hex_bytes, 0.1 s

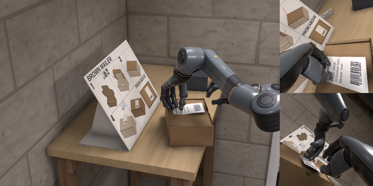R 253 647 1347, -79 57 22, -55 -82 14, 19, tips 17 29 124, 25 64 124, 6 64 124, -14 65 121. L 125 674 1343, 11 98 -14, 63 -17 -76, 16, tips 17 -31 123, 25 -62 125, 6 -63 125, -14 -63 121. Base. Camera 773, -1 42 91, 100 2 0

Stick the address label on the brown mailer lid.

8057FC7FA800800800CD28008008008008008008008008008008008008038017F7800800800C0D800800800800800800800800800800800800800800800
